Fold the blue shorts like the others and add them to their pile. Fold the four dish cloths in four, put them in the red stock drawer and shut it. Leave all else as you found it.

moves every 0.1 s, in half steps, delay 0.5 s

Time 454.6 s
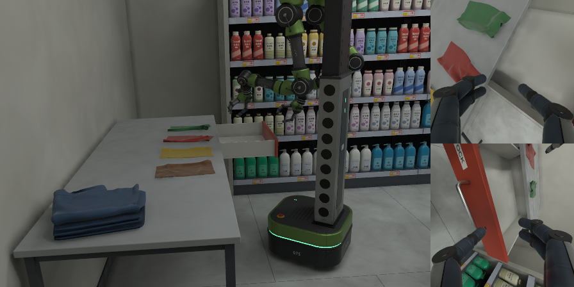C518 R603653870414552499449415510055t500463646i512535647m488536647e712566847 L524632823448584517580541544053t500536645i512465647m488465646e614587764

R500446500e500444500 L502444499e500444500
R500448500e500446500 L500446500e500444500
R500454500e496448501 L500454500e500444500
R500464500e496456501 L500466500e500452500
R500478500 L500480500
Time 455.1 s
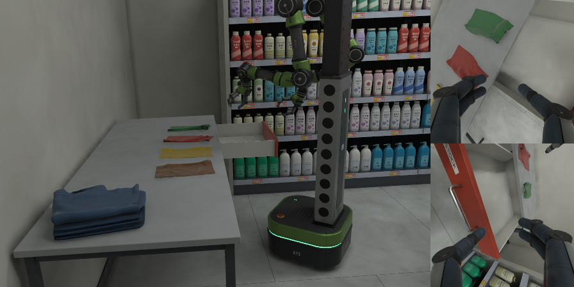C518 R603641870414552499449415510055t500463646i512535647m488536647e712555847 L524621823448584517580541544053t500536645i512465647m488465646e614575764

hold
hold
hold
hold
hold
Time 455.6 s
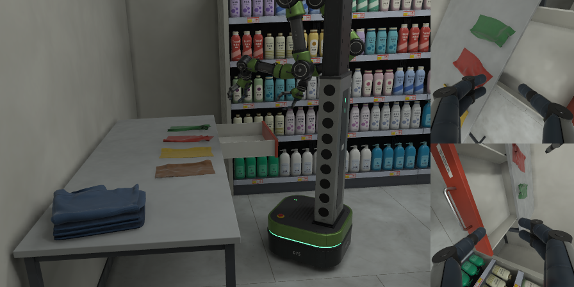C518 R603633870414552499449415510055t500463646i512535647m488536647e711545847 L524613823448584517580541544053t500536645i512465647m488465646e614565764

B502503500
B504509500
B508517500
B511525501
B514532501
B517537501
B520543500
